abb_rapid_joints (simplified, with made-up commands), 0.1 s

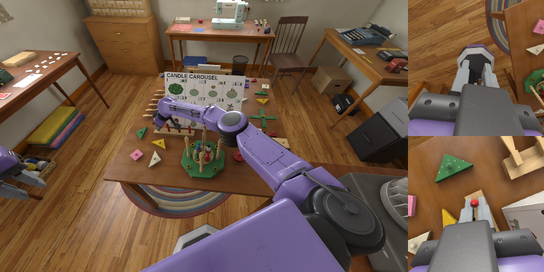R joints 81 2 76 34 -59 -53 -6, 717 -3 812, 35 36 -86, 73 -69 0, 12. L joints 131 78 69 120 60 128 -154, 403 329 1049, 0 0 -100, 50 -87 0, 27. Torso joints 716. Base. Camera 119 -29 1424, 56 -24 -79, -39 -92 0
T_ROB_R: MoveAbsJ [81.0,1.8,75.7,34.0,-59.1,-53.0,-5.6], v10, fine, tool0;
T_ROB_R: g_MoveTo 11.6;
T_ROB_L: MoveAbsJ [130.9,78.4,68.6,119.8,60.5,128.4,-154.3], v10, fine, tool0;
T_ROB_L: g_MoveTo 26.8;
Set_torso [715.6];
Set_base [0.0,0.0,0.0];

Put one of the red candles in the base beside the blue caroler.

T_ROB_R: g_MoveTo 6.9;
Set_base [-0.1,0.0,0.0];
